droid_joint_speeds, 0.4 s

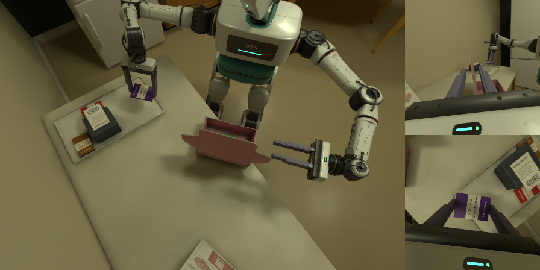R joints 124 86 -100 118 95 -98 29, 395 -409 910, 26 0 -97, 5 -100 2, 99. L joints 91 49 -87 60 -2 79 93, 565 165 1054, 0 -100 0, -100 0 0, 37. Torso joints 208. Base. Camera 885 -13 1808, -37 -9 -92, -27 96 1

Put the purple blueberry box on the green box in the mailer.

[0.02, -0.76, -0.19, 0.12, 0.11, 0.34, 0.86, 0.26, 0.00, 0.00, 0.00, 0.00, 0.00, 0.00, 0.00, 0.71, 0.000, 0.000, 0.000, 0.000]
